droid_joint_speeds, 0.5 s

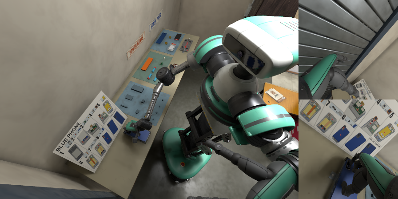R joints 50 14 -80 75 18 -84 101, 503 -33 38, -1 4 -100, 83 -56 -3, 39, tips 15 9 116, 15 82 114, 6 43 74, -10 40 66, -21 39 59. L joints 82 111 -23 132 96 -68 109, 326 320 687, 73 -55 -40, -61 -79 -4, 96, tips 15 12 123, 21 -106 124, 4 -106 125, -13 -107 122, -28 -104 102. Torso joints 427. Base. Camera 431 342 1000, -8 -55 -83, -98 17 -2

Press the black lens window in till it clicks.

[0.05, 0.10, 0.06, 0.26, 0.02, -0.19, -0.02, 0.52, 0.001, -0.008, 0.015, 0.007, 0.001, 0.015, 0.000, 0.000, 0.000, 0.000, 0.000, 0.000, 0.000, 0.000, 0.000, -0.02, -0.02, 0.02, -0.01, -0.02, -0.01, 0.01, 0.00, 0.000, 0.000, 0.000, 0.000, 0.000, 0.000, 0.000, 0.000, 0.000, 0.000, 0.000, 0.000, 0.000, 0.000, 0.000, 0.000, 0.000, 0.000, 0.000]
